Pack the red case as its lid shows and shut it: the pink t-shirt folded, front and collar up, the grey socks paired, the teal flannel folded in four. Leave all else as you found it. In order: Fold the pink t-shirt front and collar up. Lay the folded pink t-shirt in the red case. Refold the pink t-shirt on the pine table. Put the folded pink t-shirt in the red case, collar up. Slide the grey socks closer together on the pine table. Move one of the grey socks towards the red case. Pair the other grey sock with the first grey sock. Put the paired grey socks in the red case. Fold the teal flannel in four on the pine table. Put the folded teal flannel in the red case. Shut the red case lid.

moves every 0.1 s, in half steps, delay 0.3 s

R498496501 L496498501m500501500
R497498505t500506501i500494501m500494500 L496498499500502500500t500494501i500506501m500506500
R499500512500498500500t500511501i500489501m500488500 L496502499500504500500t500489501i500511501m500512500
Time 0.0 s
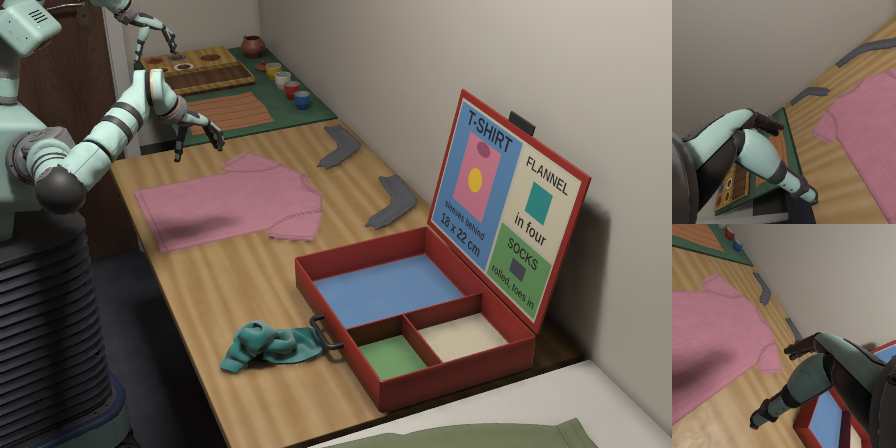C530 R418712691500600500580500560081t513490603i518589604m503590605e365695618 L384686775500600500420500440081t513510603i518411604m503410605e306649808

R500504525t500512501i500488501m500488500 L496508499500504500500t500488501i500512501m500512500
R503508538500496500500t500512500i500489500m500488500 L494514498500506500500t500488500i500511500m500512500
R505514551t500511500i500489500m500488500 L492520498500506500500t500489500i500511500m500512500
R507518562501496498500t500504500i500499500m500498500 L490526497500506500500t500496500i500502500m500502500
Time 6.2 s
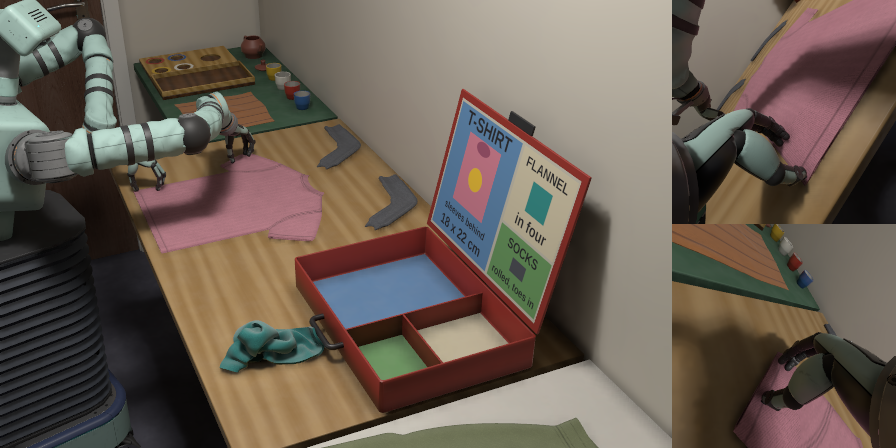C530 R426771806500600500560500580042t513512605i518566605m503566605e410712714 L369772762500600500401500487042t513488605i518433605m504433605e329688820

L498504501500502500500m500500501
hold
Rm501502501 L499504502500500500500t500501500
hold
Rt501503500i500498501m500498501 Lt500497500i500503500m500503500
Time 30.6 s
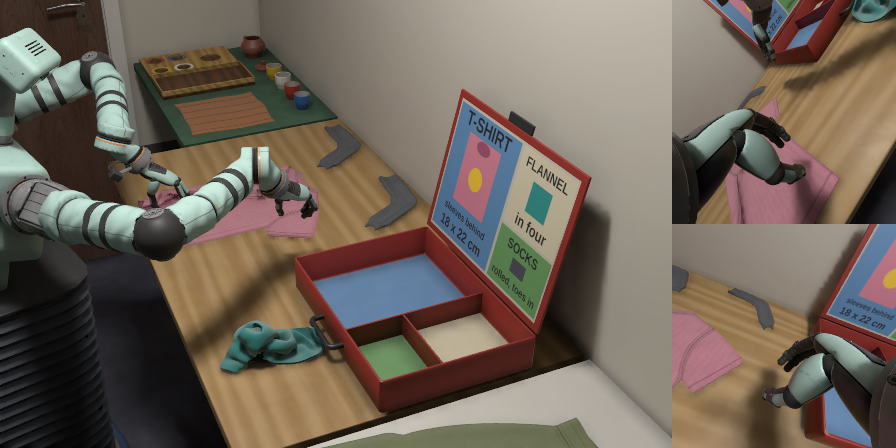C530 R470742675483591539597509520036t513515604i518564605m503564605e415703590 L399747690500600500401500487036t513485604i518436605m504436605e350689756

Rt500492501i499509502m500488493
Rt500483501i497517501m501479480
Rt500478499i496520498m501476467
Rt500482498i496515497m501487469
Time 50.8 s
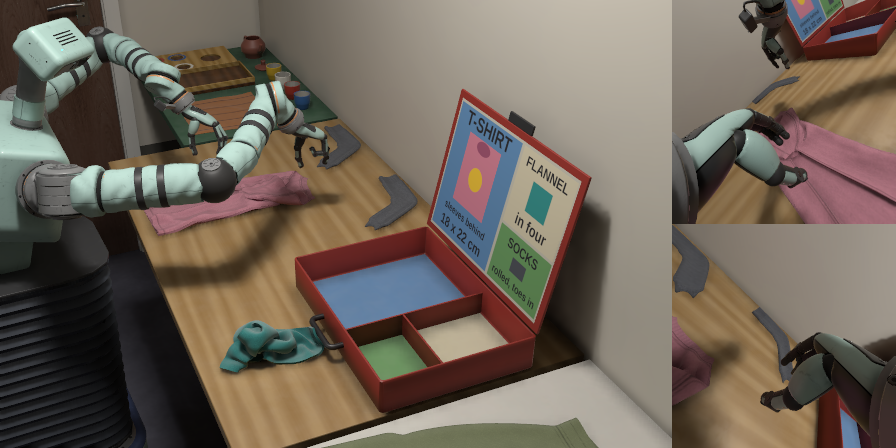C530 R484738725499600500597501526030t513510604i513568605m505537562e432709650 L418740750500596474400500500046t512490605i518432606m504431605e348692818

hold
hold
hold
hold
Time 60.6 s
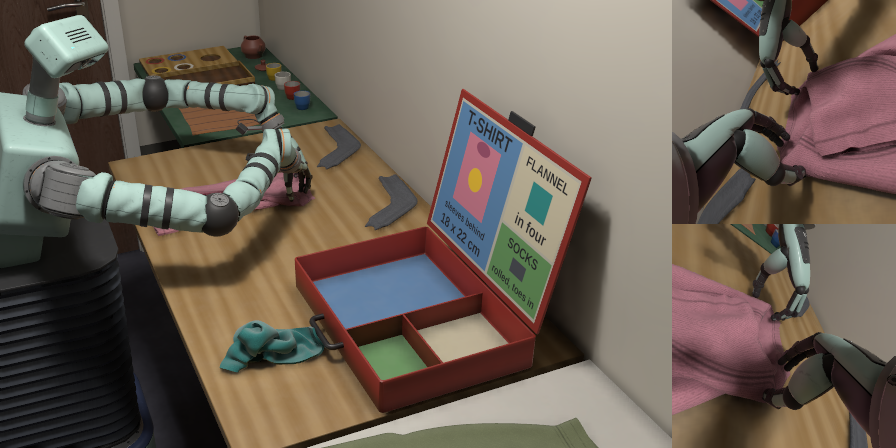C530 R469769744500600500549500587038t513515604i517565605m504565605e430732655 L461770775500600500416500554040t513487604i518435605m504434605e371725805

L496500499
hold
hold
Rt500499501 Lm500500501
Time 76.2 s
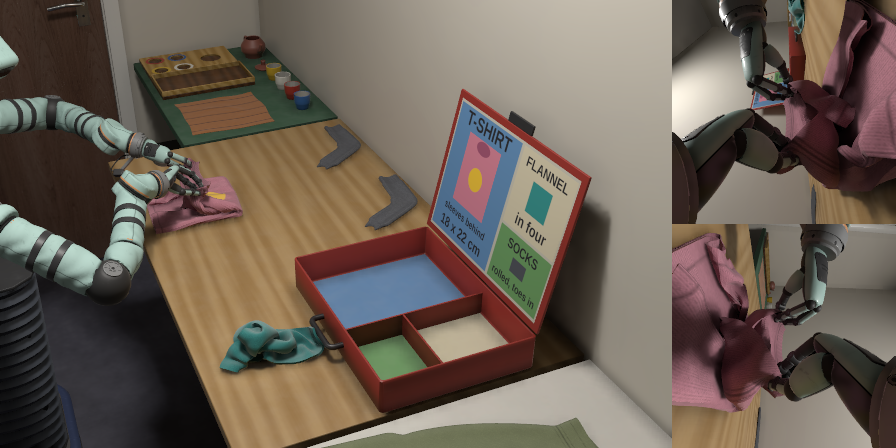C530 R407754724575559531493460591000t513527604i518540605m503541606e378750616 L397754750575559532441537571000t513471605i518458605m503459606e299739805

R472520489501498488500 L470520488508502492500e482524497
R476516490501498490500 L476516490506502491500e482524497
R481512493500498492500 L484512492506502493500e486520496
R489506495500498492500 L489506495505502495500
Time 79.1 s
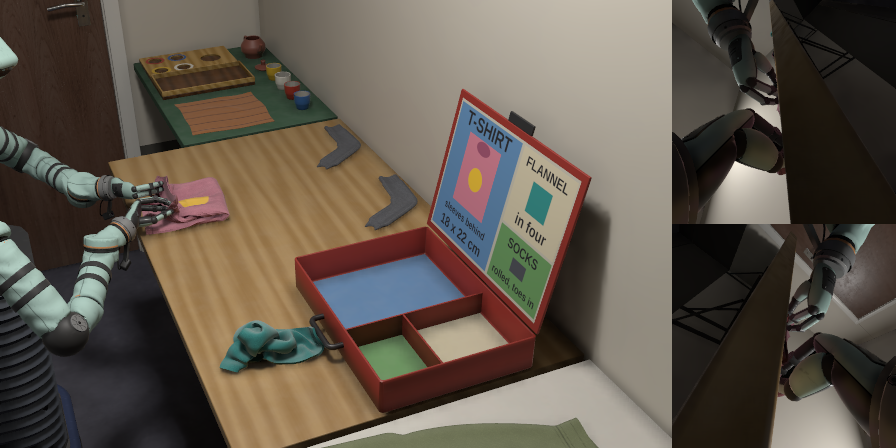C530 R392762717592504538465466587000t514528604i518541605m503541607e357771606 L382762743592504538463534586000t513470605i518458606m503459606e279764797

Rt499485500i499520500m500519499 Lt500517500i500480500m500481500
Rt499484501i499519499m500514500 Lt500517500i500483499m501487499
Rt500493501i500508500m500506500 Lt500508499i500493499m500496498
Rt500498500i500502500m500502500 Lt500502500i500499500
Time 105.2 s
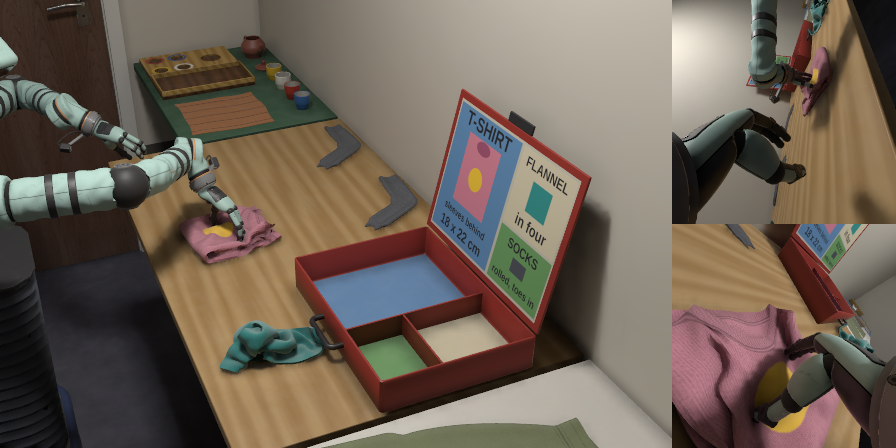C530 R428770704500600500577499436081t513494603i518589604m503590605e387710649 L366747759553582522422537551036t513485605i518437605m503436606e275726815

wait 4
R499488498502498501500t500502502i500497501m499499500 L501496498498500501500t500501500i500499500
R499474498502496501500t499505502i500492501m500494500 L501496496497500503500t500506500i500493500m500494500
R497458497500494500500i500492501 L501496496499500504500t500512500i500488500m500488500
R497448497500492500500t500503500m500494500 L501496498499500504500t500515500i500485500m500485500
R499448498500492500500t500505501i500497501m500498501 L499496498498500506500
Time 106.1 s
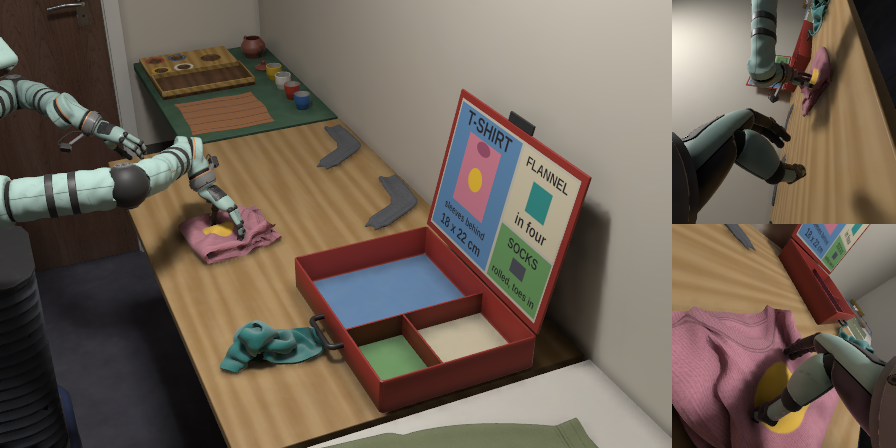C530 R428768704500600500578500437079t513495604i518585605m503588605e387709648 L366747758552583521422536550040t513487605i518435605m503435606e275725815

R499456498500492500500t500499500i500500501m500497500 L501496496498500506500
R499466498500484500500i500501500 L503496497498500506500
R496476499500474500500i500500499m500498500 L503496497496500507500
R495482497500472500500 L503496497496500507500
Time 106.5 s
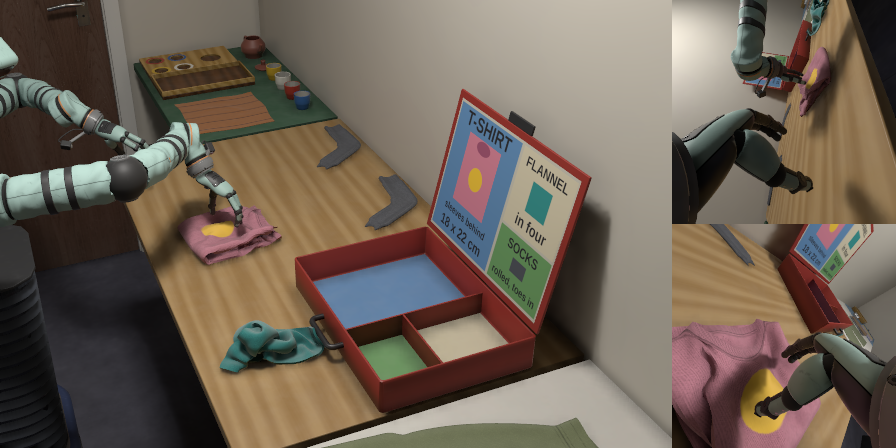C530 R428758704500600500581500442069t513500605i518580606m503583605e387703646 L366747758549585520420534550068t513501605i518420605m503420606e277724815

R491484496500470500500 L503496497498500506500
R488484497500470500500 L503494497498500506500
R488482499502472501500 L503494495496500507500
R486484498502472501500 L503496495496500507500
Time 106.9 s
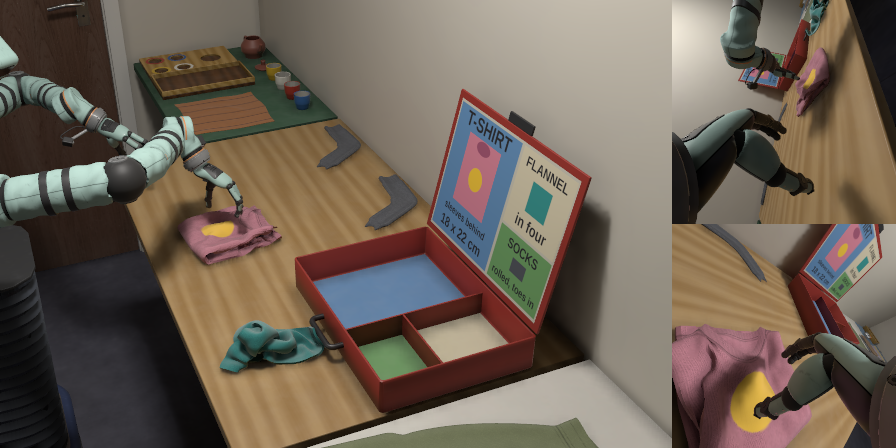C530 R427754703500600500592500461070t513498605i518580605m503581605e388703640 L367747758544588519419531549069t513502605i518420605m503420606e279723815

R484486498500472500500 L503496497498500508500
R482488497500472500500 L503494497498500508500
R482488497500470500500 L505494495496500507500
R482488497499470502500 L505496495496500509500
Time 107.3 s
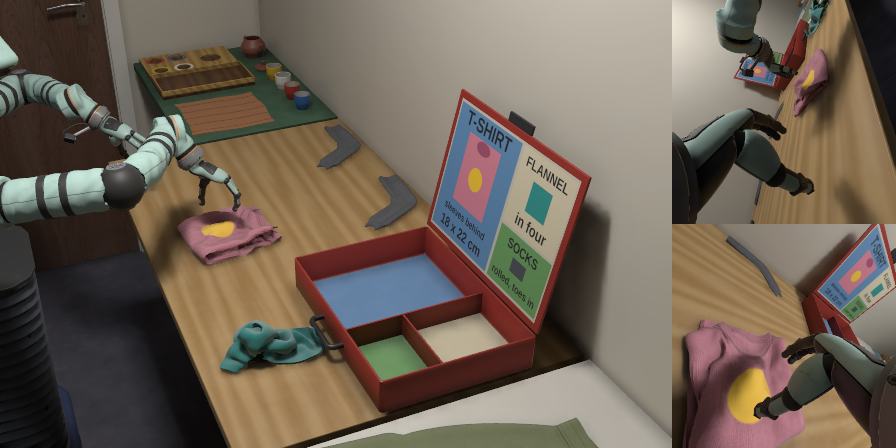C530 R425751703501600500598500482070t513498605i518580605m503581605e388703633 L368746757539591516417527549069t513502605i518420605m503420606e281721815

R482490499499472502500 L505494495497500510500
R482490499502472501500 L505494497498500508500
R480490497502472501500 L505494497496500507500
R480490497500472500500 L505496497496500509500
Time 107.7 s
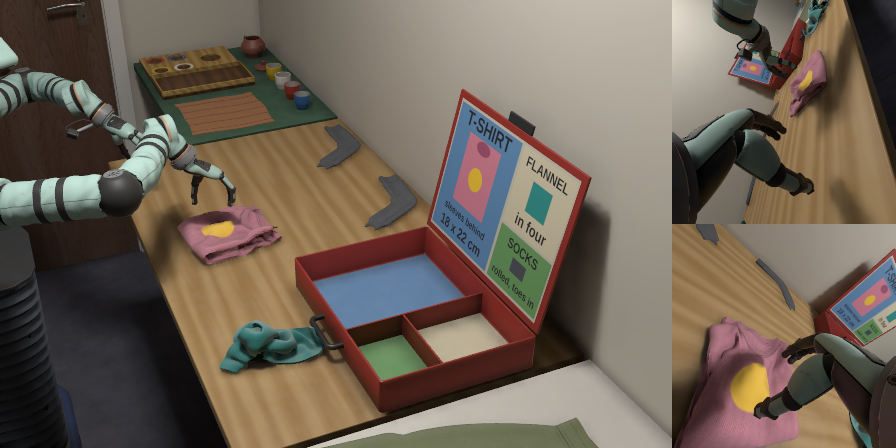C530 R421749703500600500600500504070t513498605i518580605m503581605e388704628 L369746757533594514415522548069t513502605i518420605m503420606e284720815

R482492497500470500500 L505494495496500509500
R482492497500470500500 L505494495498500508500
R482492497500472500500 L505494495498500508500
R482494499501472502500 L503496497496500507500
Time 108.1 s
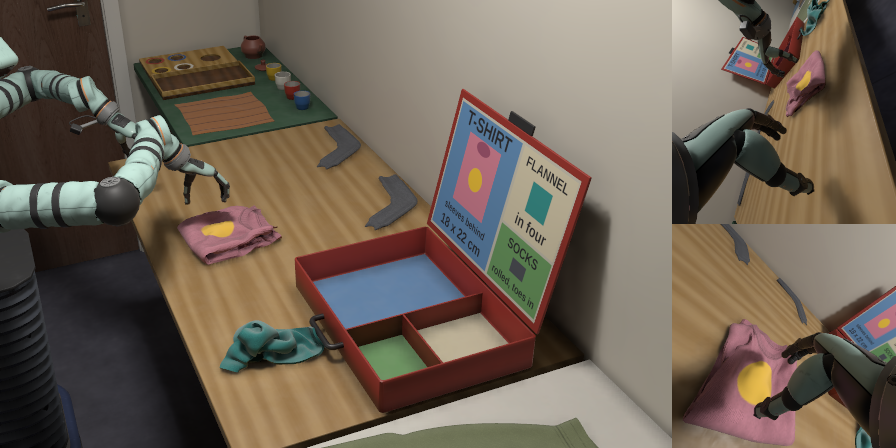C530 R417748703500600500596500527070t513498605i518580605m503581605e388705622 L370746756526596511414518547069t513502605i518420605m503420606e287719814

R482494499501472502500 L503496497496500507500
R482494497500470500500 L505496497497500510500
R480492497500470500500 L505496497497500510500
R478492496500470500500 L505494495496500507500
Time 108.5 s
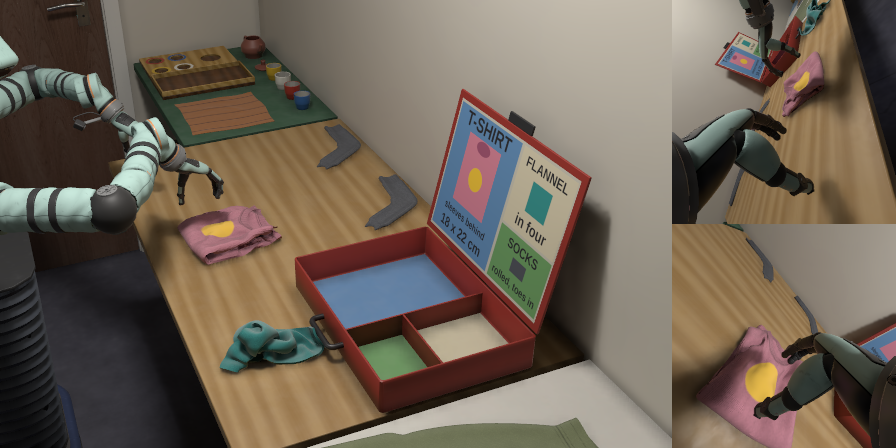C530 R413747703500600500588500547070t513498605i518580605m503581605e387707617 L372745755521597508413514547069t513502605i518420605m503420606e290718813

R478494498502468501500 L503494497496500507500
R478494498502468501500 L503494497496500507500
R478494496500468500500 L505496497496498507500
R478494496500468500500 L503496497498500506500
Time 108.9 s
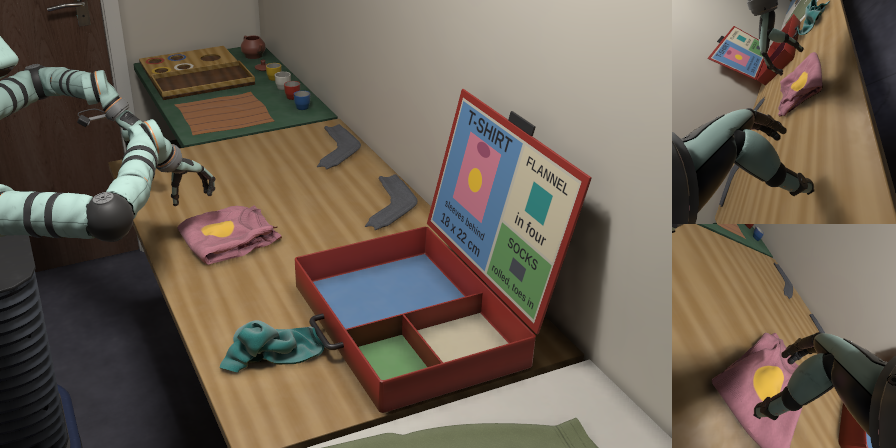C530 R409746703500600500574499567070t513498605i518580605m503581605e386708613 L373745755514599506412509547069t513502605i518420605m503420606e293717812

R478494498499470502500 L502496499498500506500
R480494499499472502500 L502496499498500506500
R482494497500472500500 L502496499497500505500
R482496497500472500500 L502496499497500505500
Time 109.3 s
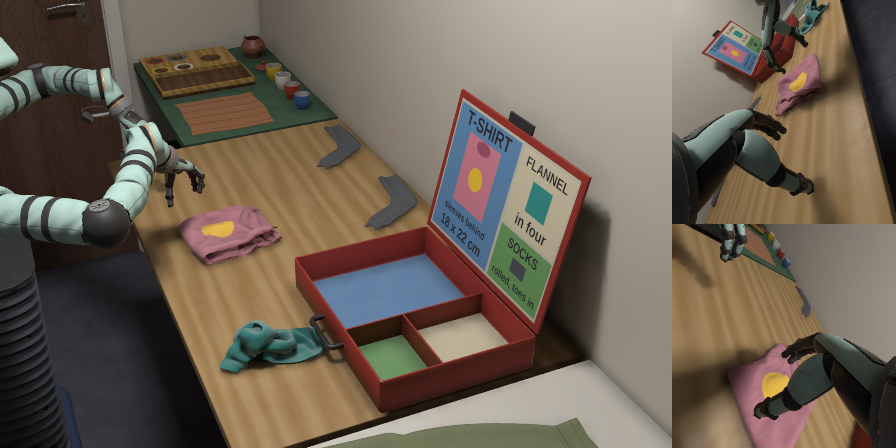C530 R404745702500600500556500583070t513498605i518580605m503581605e385709609 L374745754509600504412506546069t513502605i518420605m503420606e295716812

R482496497500474500500 L501496496498500506500
R486496498500476500500 L501496498498500506500
R488496499499478502500 L501496498498500506500
R492496500501480502500 L500496500499500504500
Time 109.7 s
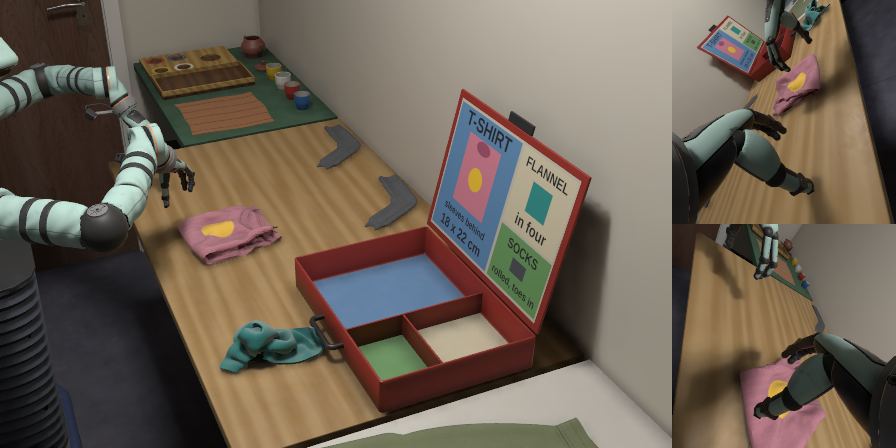C530 R401745702501600500537500593070t513498605i518580605m503581605e385711608 L375744754504600502411503546069t513502605i518420605m503420606e297716811

R494496498502484501500 L498496499497500503500
R496496499500490500500
hold
L498498499
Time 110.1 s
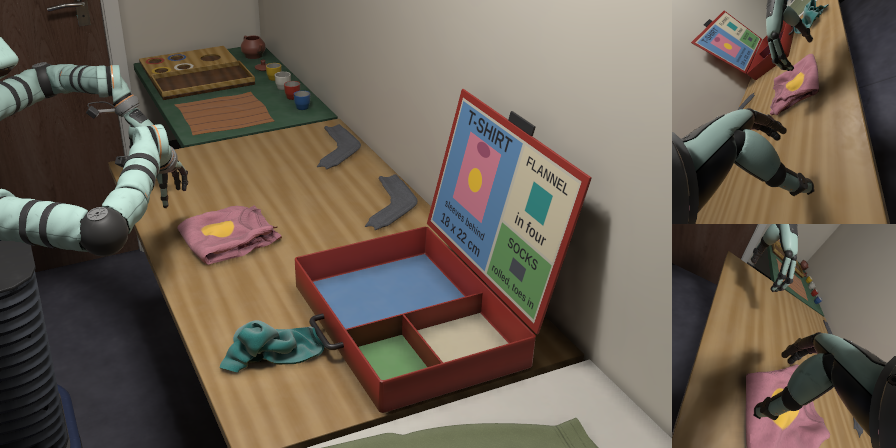C530 R399745702500600500523500597070t513498605i518580605m503581605e384712607 L375744754500600500411500546069t513502605i518420605m503420606e298715810

hold
hold
B505496500
B515488500
B525480501
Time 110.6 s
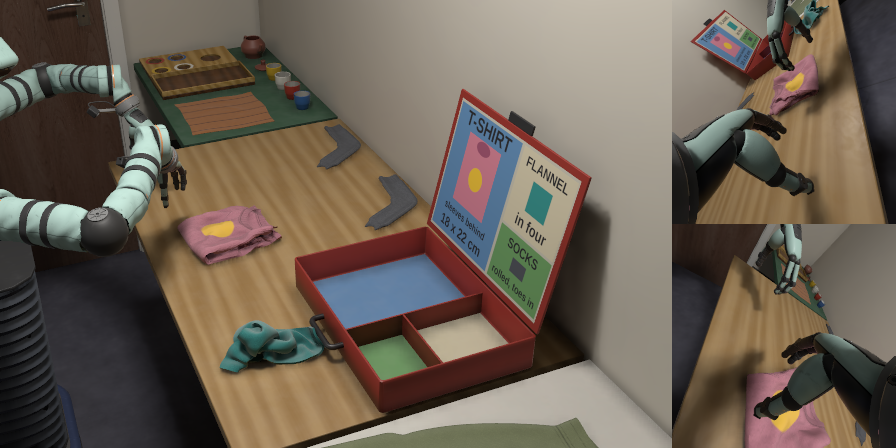C530 R399744702500600500521500598070t513498605i518580605m503581605e385712608 L375744754500600500411500546069t513502605i518420605m503420606e298715810

B533474501
B540468500
B545464500
B548462501
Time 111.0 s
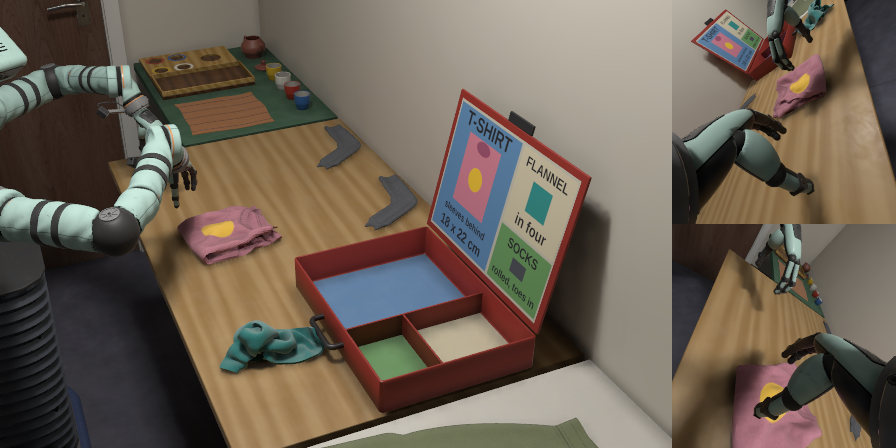C530 R411744699500600500521500598070t513498605i518580605m503581605e397713604 L387745751500600500411500546069t513502605i518420605m503420606e311716807

B547463501
B545464500
B540468500
B533474501
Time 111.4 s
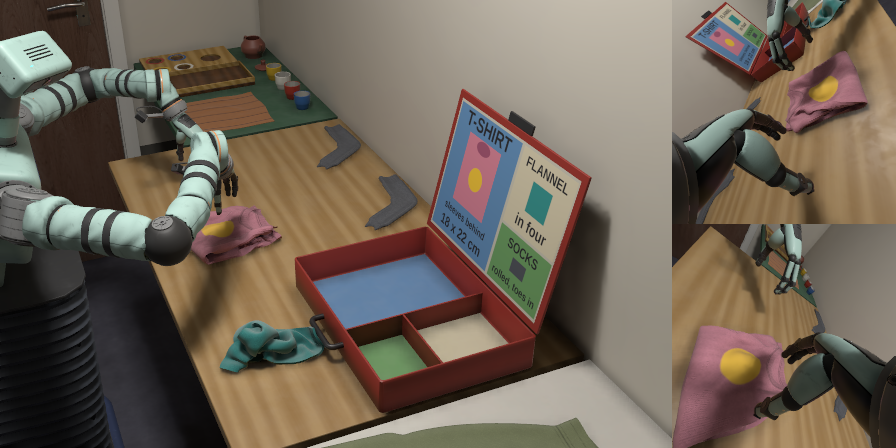C530 R437745692500600500521500598070t513498605i518580605m503581605e422712597 L412745744500600500411500546069t513502605i518420605m503420606e335715800

B525480500
B515488500
hold
hold
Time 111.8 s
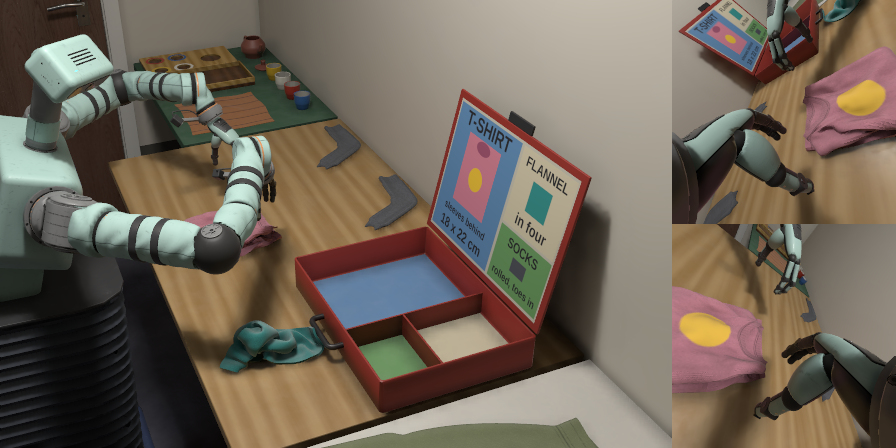C530 R456745686499600500521500598070t513498605i518580605m503581605e441712592 L431745738500600500411500546069t513502605i518420605m503420606e353715795

hold
hold
hold
hold
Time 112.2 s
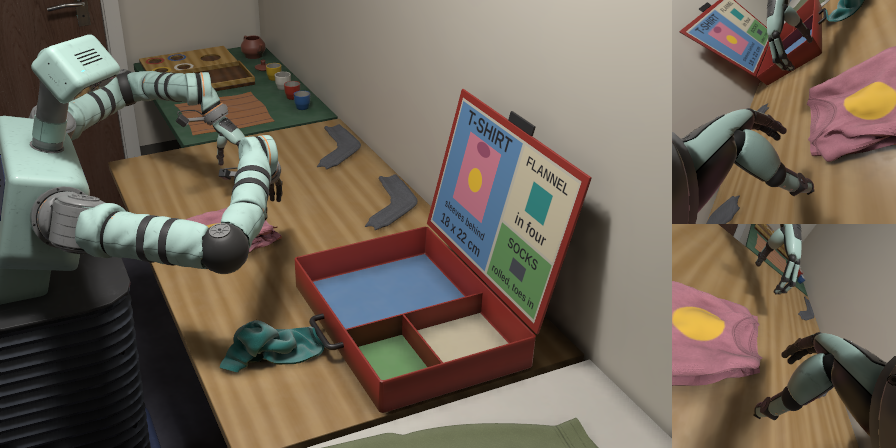C530 R456744686500600500521500598070t513498605i518580605m503581605e442712591 L431744738500600500411500546069t513502605i518420605m503420606e355715794

hold
hold
R494498500500506500500t500498500i500502501m500502500 L497498495500494500500t500502500i500498500m500498500
R493502504500512500500 L498502491500488500500
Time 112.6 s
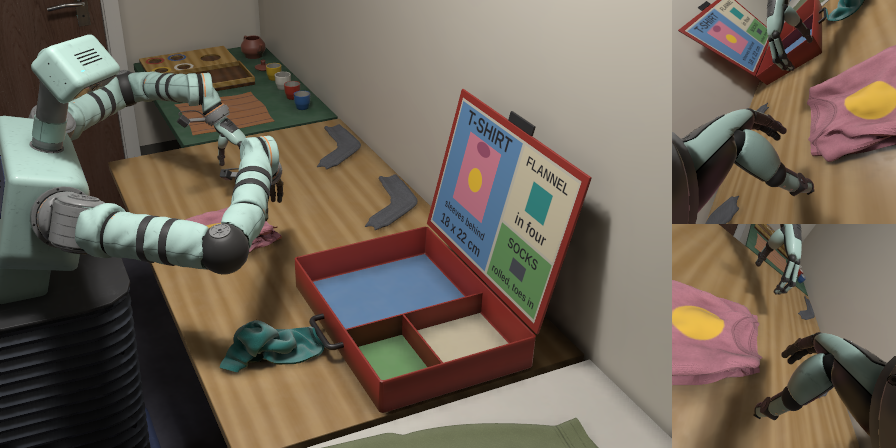C530 R457745686500600500521500598070t513498605i518580605m503581605e442712592 L432745738500600500411500546069t513502605i518420605m503420606e355715794

R490506508500514500500 L499504487500484500500
R485508511500516500500 L499508481500482500500
R482510514500520500500 L498512475500480500500
R479512515501522498500 L499512473501478498500
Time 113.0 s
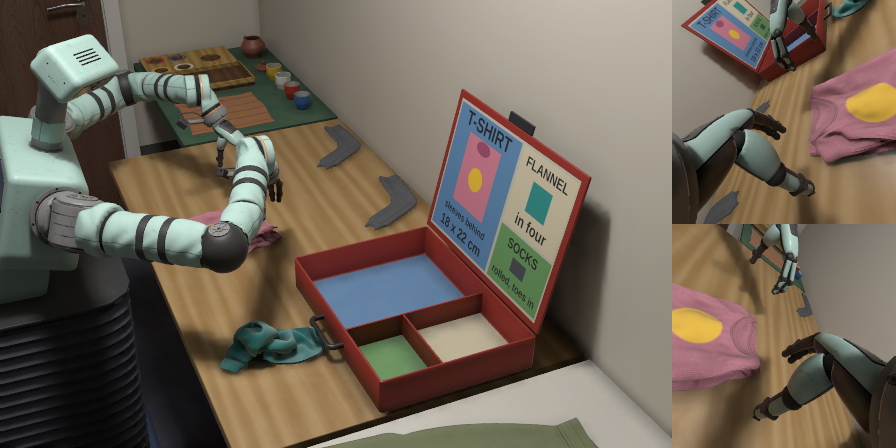C530 R455746687500600500528500596074t513496605i518582606m503582605e443712592 L432745737500600500408500539073t513504605i518418605m503418606e356715794

R477516517501522498500 L499514473501478498500
R477518517500522500500 L499518471500476500500
R477518517500524500500 L499518471500476500500
R479520517500524500500 L499518473500476500500
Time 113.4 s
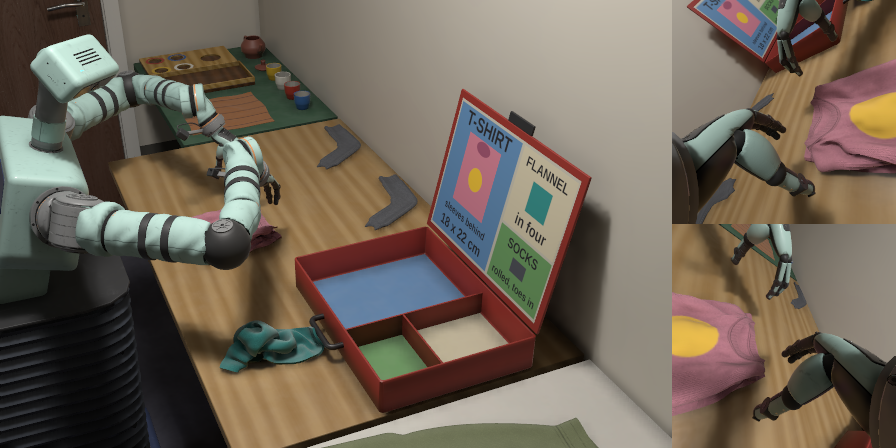C530 R451749691500600500543500590074t513496605i518582606m503582605e444712596 L432749731500600500403500523073t513504605i518418605m503418606e360715792

R479520515500524500500 L498520475500474500500
R482518512500524500500 L497520479500474500500
R488518507501522498500 L498518485501476498500
R493518504501520498500 L499518489501480498500
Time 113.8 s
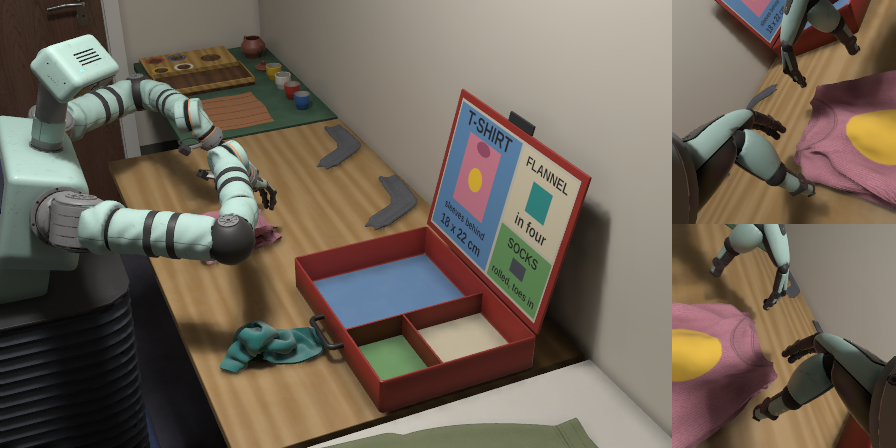C530 R447754695500600500559500581074t513496605i518582606m503582605e445713602 L432754725500600500400500504073t513504605i518418605m503418606e367717788

R493520502500514500500 L498520493500488500500
R496522501 L497522497
R498524499 L498524499
R498526499 L498526499
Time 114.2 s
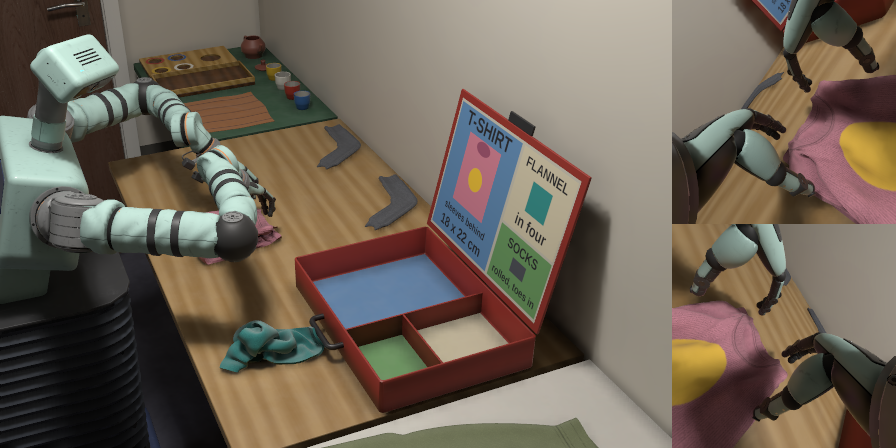C530 R445759696500600500570500571074t513496605i518582606m503582605e446715606 L432759723501600500401500489073t513504605i518418605m503418606e371718785

R499526498 L498528499
R499526498 L498526499
R498524499 L498522499
R498520499 L498520499
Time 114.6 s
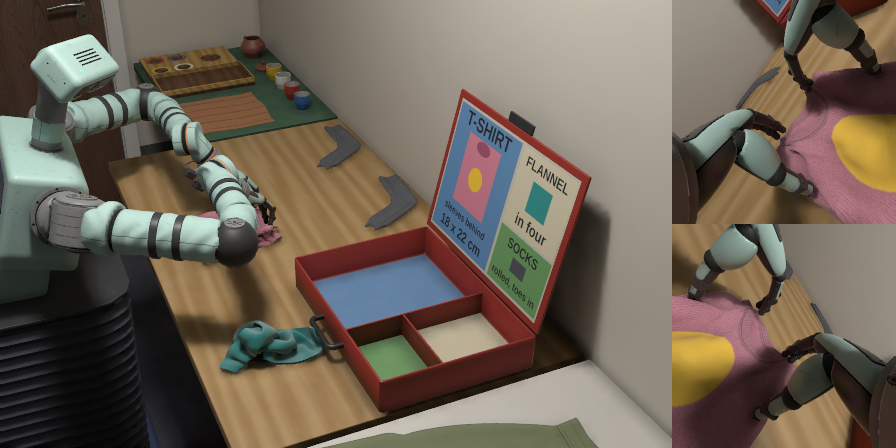C530 R445765696500600500570500571074t513496605i518582606m503582605e445719606 L432766723500600500401500489073t513504605i518418605m503418606e370723785

R498514499 L498514499
R498508499 L498508499
hold
Ri500501499 Lm500499499
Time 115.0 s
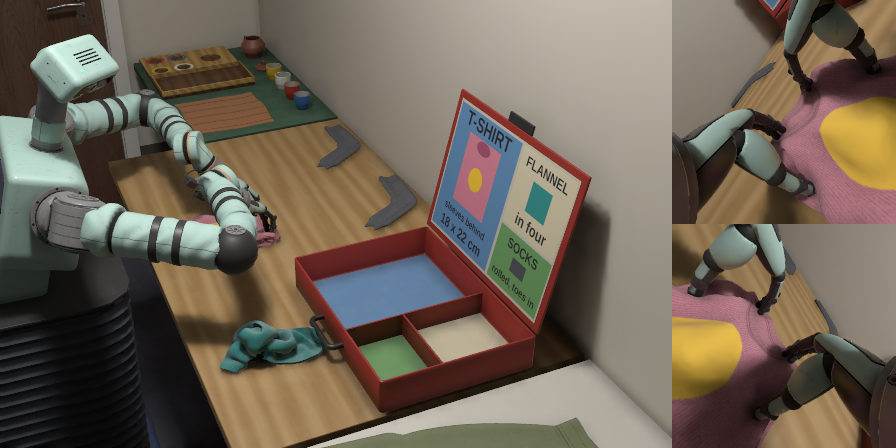C530 R446770696500600500570500571074t513496605i518582606m503582605e445723606 L432770723500600500401500489074t513504605i518418605m503418606e370726784

Rt500501500
R498502499 Lm501499500
hold
hold
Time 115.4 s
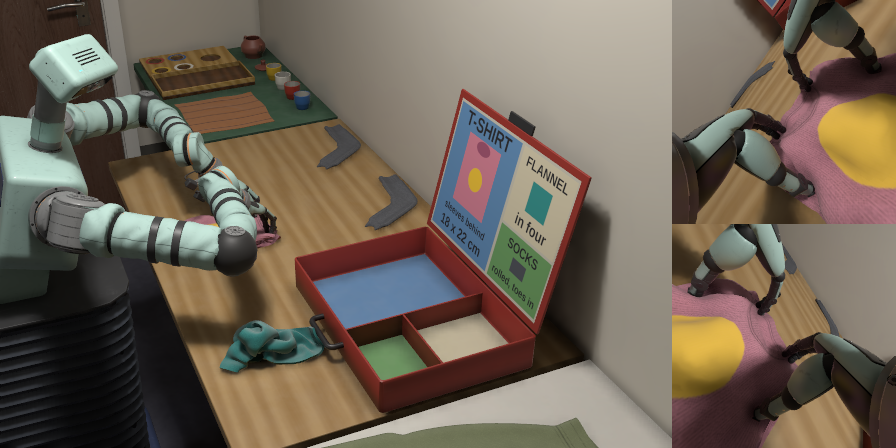C530 R446770696500600500570500571075t513495604i518583605m503583605e445723606 L432770723500600500401500489074t513504605i518418605m503417605e370726784

hold
Rt500504500i500496500m501497500 Lt500498500i500503500m500503500
Rt500506500i500493500m500495500 Lt500495500i500505500m500505500
Ri500493500m500495500 Li500505500m500505500
Rt500507500i500493500m500495500 Lt500495500i500505500m500505500
Rt500508500i500493500m500495500 Lt500494500i500505500m500505500
Ri500493500m500495500 Lt500494500i500505500m500505500
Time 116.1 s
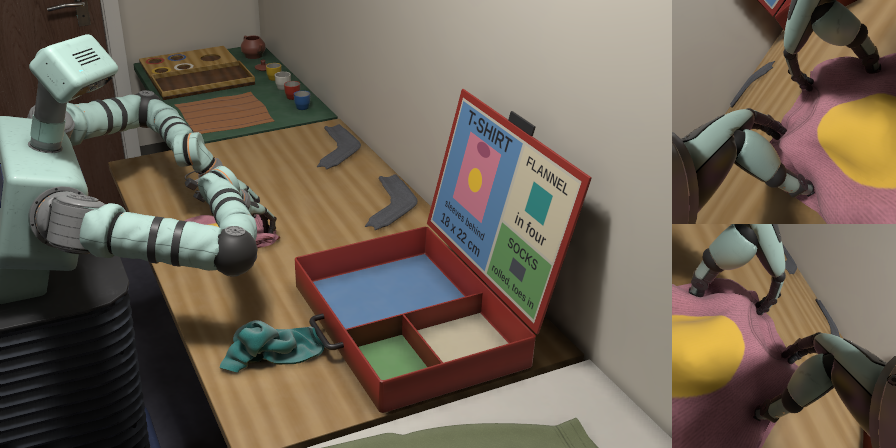C530 R445770696500600500570500571069t512497604i518577605m503580605e445723606 L432770723500600500401500489069t512503604i518422605m504421605e370726784

Rt500507500i500493500m500495500 Lt500493500i500505500m500505500
Rt501507500i500494500m500495500 Lt500493500i500505500m500505500
Rt501508501i500495501m500495501 Lt500493500i500505500m500505500
Ri500495501m500495501 Lt501493500i500505500m500505500
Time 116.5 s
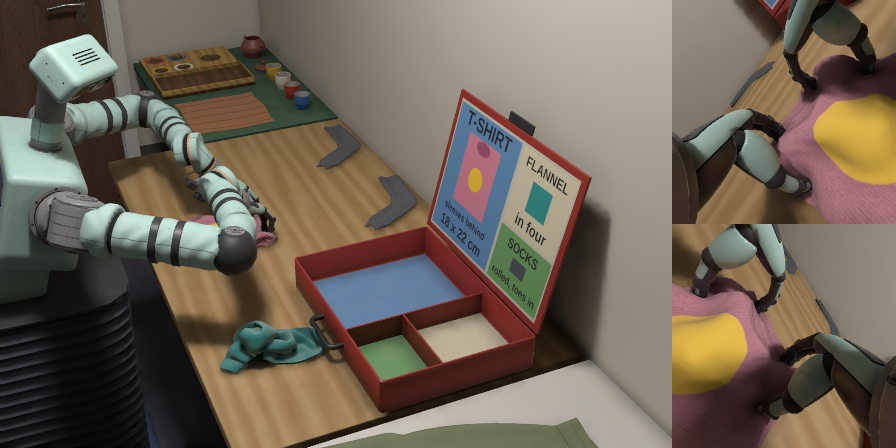C530 R445770696500600500570500571057t512502604i518570605m503575605e445723606 L432770723500600500401500489060t512499604i518428605m504425605e370726784

Ri500495500m500495500 Lt501493500i500505500m499505500
Ri500494500m500495500 Lt501493500i500505500m499505500
Ri500494500m500495500 Li500505500m500505500
Ri500494500m500495500 Lt500493501i500505500m500505500
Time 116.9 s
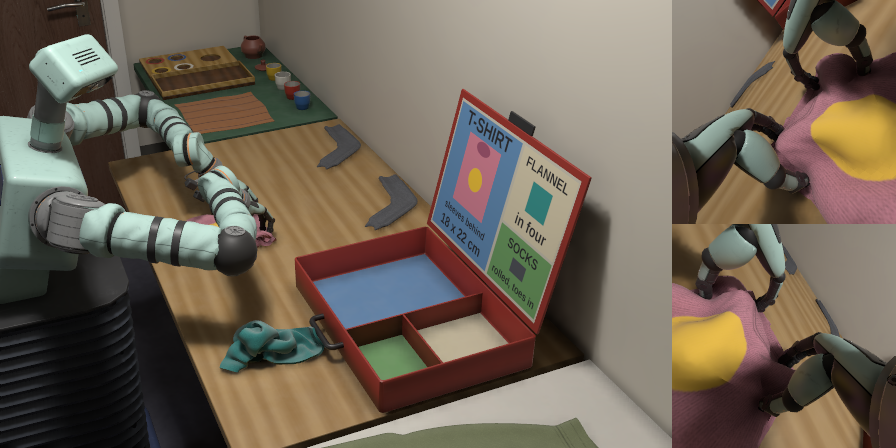C530 R445770696500600500570500571050t512505605i518565606m503570605e445723606 L432770723500600500401500489049t512494604i518433605m504431605e370726784

Ri500493500m500495500 Li500505500m500505500
Rt500501500i500493500m500495500 Li500505500m500505500
Ri500492499m500495500 Lt500495500i500505500m500505500
Rt500501500i499491499m500495500 Lt500495500i500505500m500505500
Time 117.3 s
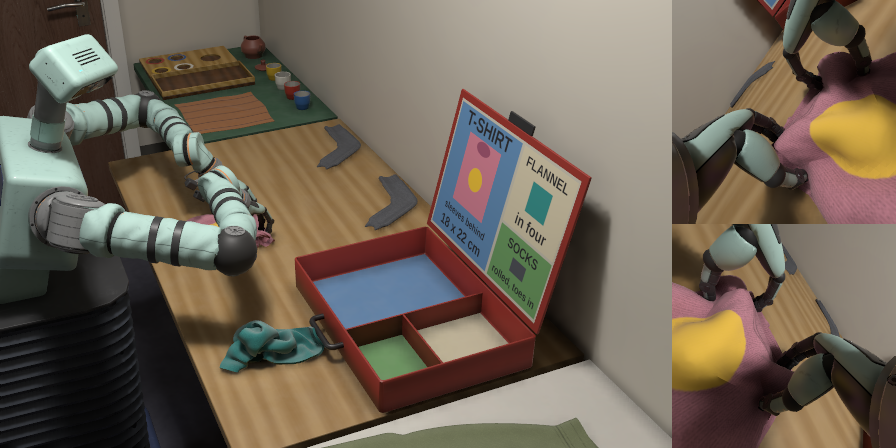C530 R445770696500600500570500571044t512505605i518560606m504564605e445723606 L432770723500600500401500489040t513490605i518439605m503436605e370726784

Ri499492499m500495500 Li500506500m500505500
Ri500493500m500495500 Lt500494500i500506500m500505500
Ri500493499m500495500 L498502499i500506500m500505500
Ri500492499m500495500 Lt500494500i500507500m500505500
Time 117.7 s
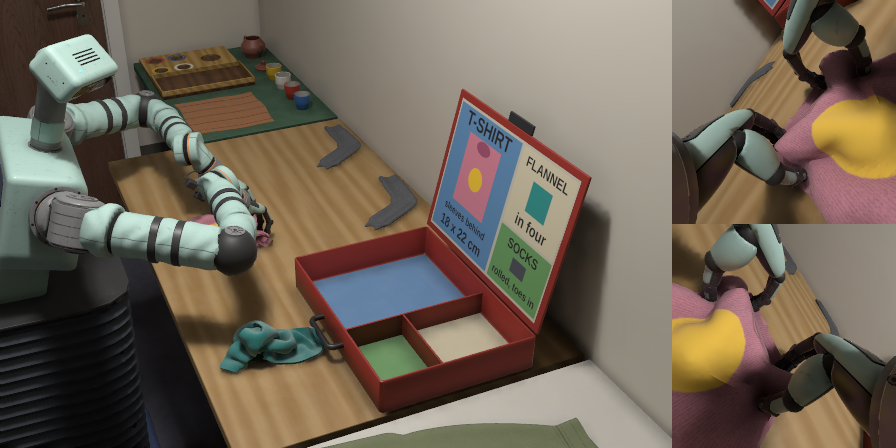C530 R445770696500600500570500571039t512504604i518553606m504559605e445723606 L432770723500600500401500489034t513489605i518444606m504441605e370726784

Ri499492499m500494500 Lt500493500i500507500m500505500
Ri499495500m500494500 Lt500492499i499508499m500506499
Ri500498499m500494500 Lt500496500i499509499m500506500
Rm500494499 Lt500497499i500509498m500506499
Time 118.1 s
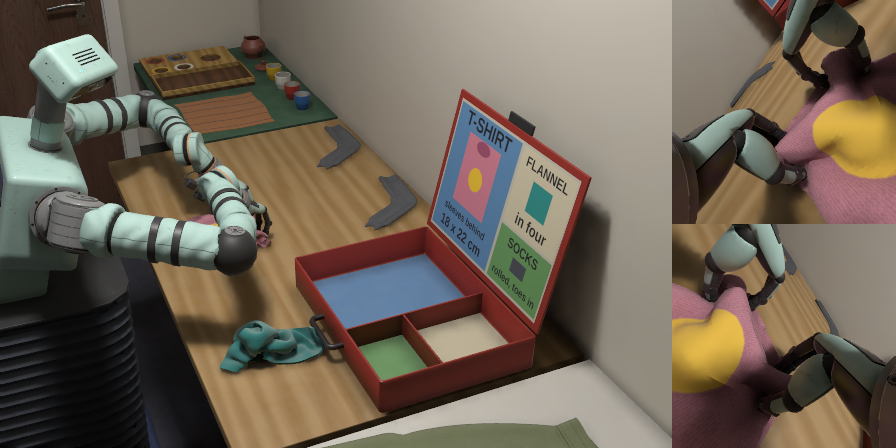C530 R445770696500600500570500571034t512504604i518548606m504553606e445723606 L432770723500600500401500489027t512488605i518450606m504446606e370726784

Rm500493499 Li500508498m500506500
Rm500494499 Lm500506500
Rm500494500 Lm500506500
Rm500494499 Lm500507499
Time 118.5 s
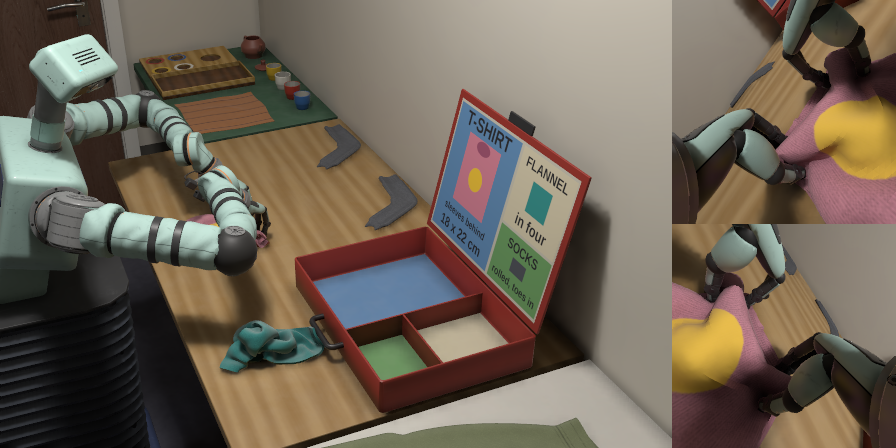C530 R445770696500600501570500571031t512504604i518547606m504547606e445723606 L432770723500600500401500489020t512487605i518457606m504451606e370726784

Rt500504500i499499500m500498499 Lm500507499
Rt501519498i499490496m500494496 Lt501488499i499507498m500504498
Rt503535493i498481490m501489493 Lt502472494i497516493m500508495
Rt504544486i497474486m501484492 Lt504459485i496523486m501513492
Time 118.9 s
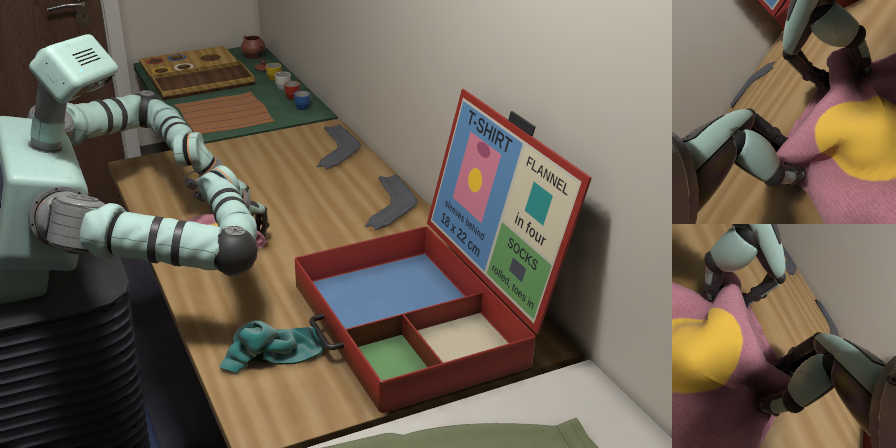C530 R445770696500600500570500571028t512504604i518546605m503544606e445723606 L432770723501600500401501489018t512488604i518459605m504456607e370726784

Rt504538486i497477488m501486493 Lt505458482i495525484m501514492
Rt504536486i497477487m500486493 Lt505459481m502514492
Rt504538485i496476485m501486493 Lt505459481m502514492
Rt504540483i496476484 Lt505459481m502515492
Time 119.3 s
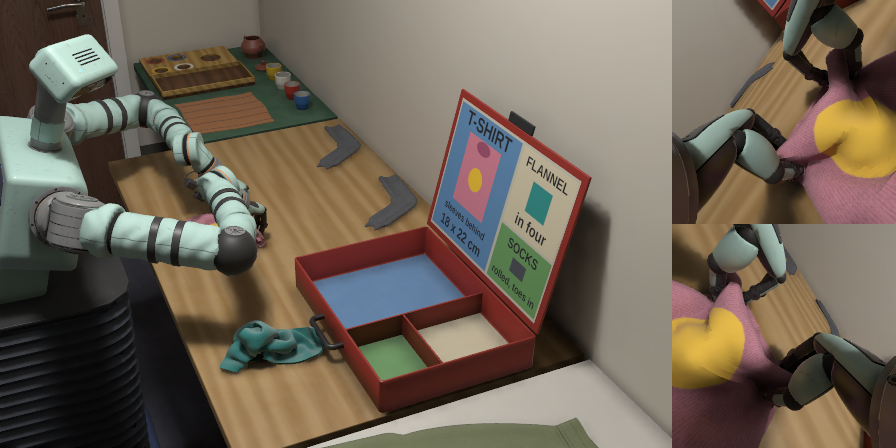C530 R445770696500600500570500571011t513516604i518539604m504539604e445723606 L432770722500600500401500489008t512481604i518462604m503459605e370726784

Rm502486492 Lm502516492
Rt505541482 Lt505458480
Rm502486491
Rt505542482 Lm502515490
Lt505457480
hold
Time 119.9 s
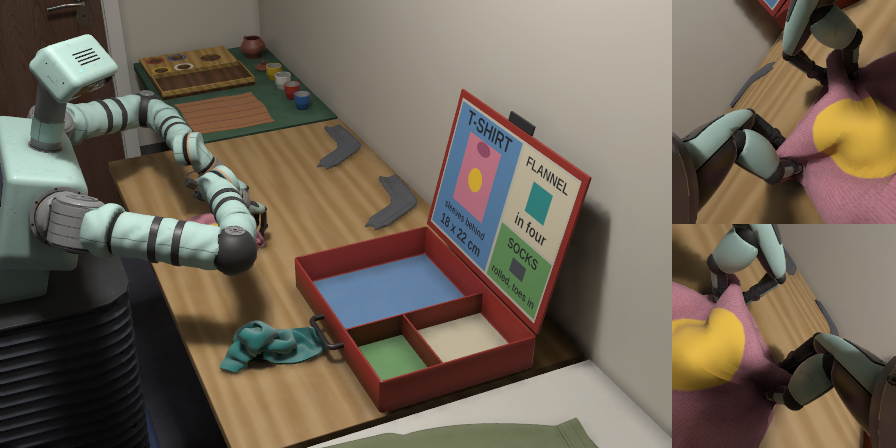C530 R445770696500600501570499571010t513516604i518538604m503539605e445723606 L432770723501600500401500489007t513480604i518461604m503460606e370726784

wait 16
R499500496 L496498499
R497492495 L496492499
R493482494 L494482498
R489472493 L490472497
R488464491 L486464496t505458479
R488460491 L487458495
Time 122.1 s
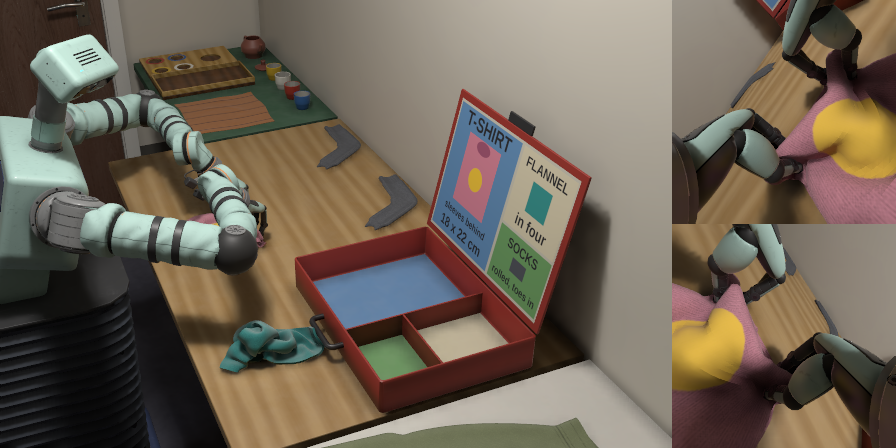C530 R445768696500600500570500571010t513517604i518538604m503539606e445722606 L432768722500600500401500489007t513480604i518461604m503460606e370725784

R487458493 L489456495
R487458493498500499500 L489458495
R489462493 L488462497
R491466494 L490468497
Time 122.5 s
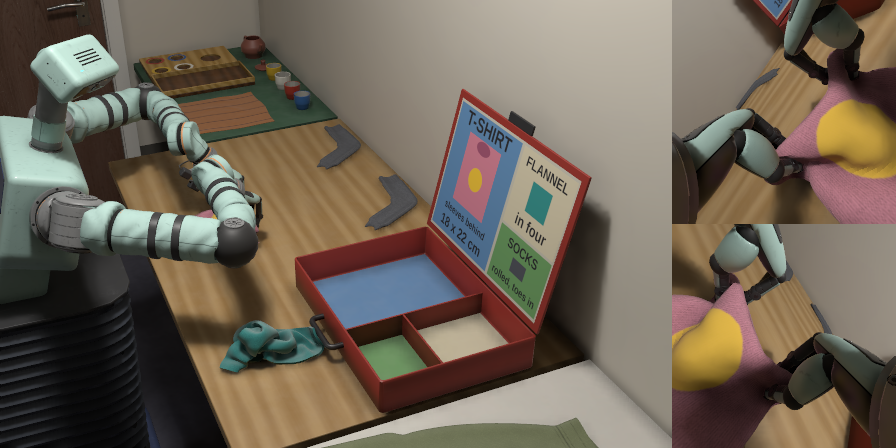C530 R442761695500600501570499571009t513517604i518538604m503539606e446716605 L430761721501600500401501489006t513480604i518461604m503460606e371719785

R493474494 L492474498
R495482495 L494482498
R497490497 L496488499
hold
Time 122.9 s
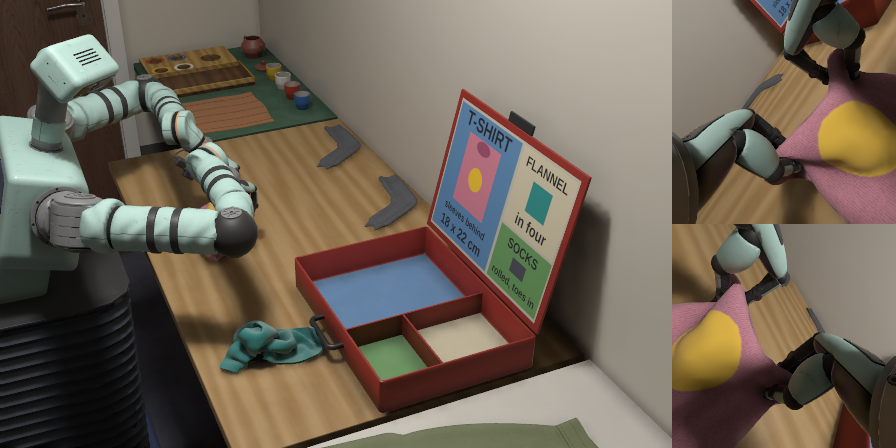C530 R441754694500600500570500571009t513517604i518538604m503539606e446711605 L428754720501600500401500489006t513480604i518461604m503460606e371714785

hold
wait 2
R501488498 L499488502
R502478499 L501478502
R506464500500502500500 L504466501
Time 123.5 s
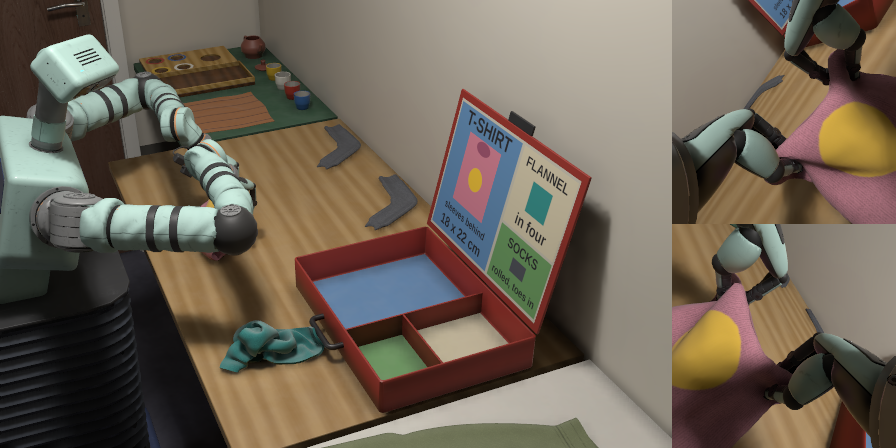C530 R440753694500600500570500571009t513517604i518538604m503539606e446711605 L428753720500600500401500489006t513480604i518461604m503460606e371714785

R508454500 L508454502500502500500
R512444501 L511444505
R514440502500502500500 L514438508502502501500
R515438504 L516438508502502501500
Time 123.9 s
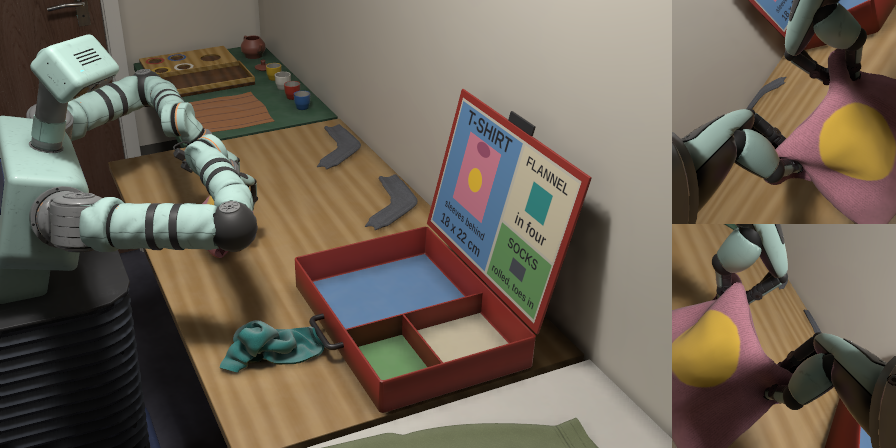C530 R441748694500600500571500571009t513517604i518538604m503539606e445706605 L429748720500600500401500489006t513480604i518461604m503460606e371709785

R517440505498502499500 L517442506500502500500
R517450505 L518450509
R519460507501502498500 L518458509500502500500
R523468508 L524466512
